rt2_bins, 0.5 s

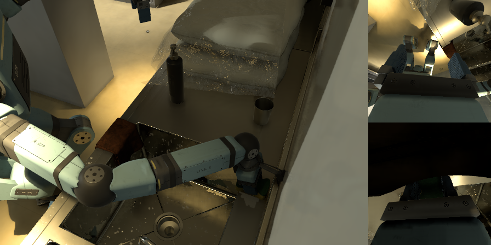R 744 -636 304, 18 -18 -97, -71 -71 0, 45. L 589 -44 621, 0 0 -100, 0 -100 0, 94. Camera 401 -1028 1144, 21 63 -75, 94 -35 -4

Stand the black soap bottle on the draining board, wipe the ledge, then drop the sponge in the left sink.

0 74 74 128 128 128 129 141 129 130 128 128 128 129 0
